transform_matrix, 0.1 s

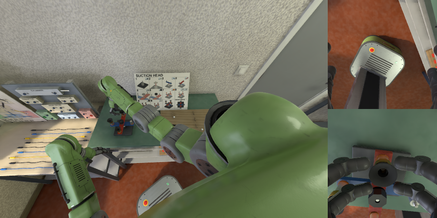R 651 -65 107, 0 0 -100, -39 -92 0, 26, tips 19 -21 130, 18 21 131, -18 21 131, -18 -21 131. L 435 191 70, 0 0 -100, 48 -88 0, 126, tips 18 74 147, 18 -74 147, -18 -74 147, -18 74 147. Base. Head -35 52. Camera 96 -43 742, 51 -36 -79, -57 -82 0
right matrix: 0.919 -0.395 -0.005 0.651 -0.395 -0.919 -0.002 -0.065 -0.003 0.004 -1.000 0.107; gripper: 0.026; thumb: 0.019 -0.021 0.130; index: 0.018 0.021 0.131; middle: -0.018 0.021 0.131; ring: -0.018 -0.021 0.131
left matrix: 0.878 0.480 -0.002 0.435 0.480 -0.878 0.000 0.191 -0.001 0.000 -1.000 0.070; gripper: 0.126; thumb: 0.018 0.074 0.147; index: 0.018 -0.074 0.147; middle: -0.018 -0.074 0.147; ring: -0.018 0.074 0.147
base: 0.000 0.000 0.000
head: -0.610 0.901

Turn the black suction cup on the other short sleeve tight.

right matrix: 0.997 0.083 -0.001 0.652 0.083 -0.997 0.004 -0.065 -0.001 -0.004 -1.000 0.107; middle: -0.018 0.022 0.131
left matrix: 0.878 0.480 -0.002 0.435 0.480 -0.878 0.000 0.191 -0.002 -0.001 -1.000 0.070
